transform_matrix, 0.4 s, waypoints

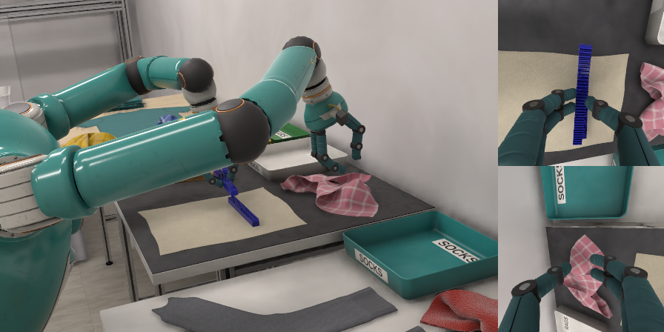R 692 -125 124, 38 1 -93, -93 -3 -38, 27, tips 0 -23 145, 12 21 147, -12 21 146. L 493 66 70, 17 -1 -99, 98 -6 17, 10, tips 0 13 145, 12 -13 147, -12 -14 146. Base. Camera 114 -1171 498, 32 90 -30, 93 -36 -8
right matrix: 0.032 -0.925 0.378 0.692 -0.999 -0.030 0.011 -0.125 0.001 -0.378 -0.926 0.124; gripper: 0.027; thumb: 0.000 -0.023 0.145; index: 0.012 0.021 0.147; middle: -0.012 0.021 0.146
left matrix: 0.058 0.985 0.165 0.493 0.998 -0.058 -0.006 0.066 0.004 0.165 -0.986 0.070; gripper: 0.010; thumb: 0.000 0.013 0.145; index: 0.012 -0.013 0.147; middle: -0.012 -0.014 0.146
base: 0.000 0.000 0.000

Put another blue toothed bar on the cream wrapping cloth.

right matrix: 0.033 -0.925 0.378 0.692 -0.999 -0.030 0.012 -0.125 0.000 -0.378 -0.926 0.124; index: 0.012 0.021 0.146
left matrix: 0.029 0.986 0.164 0.489 1.000 -0.029 -0.003 0.010 0.002 0.164 -0.986 0.043; gripper: 0.000; thumb: 0.000 -0.004 0.136; index: 0.012 0.002 0.140; middle: -0.012 0.000 0.140
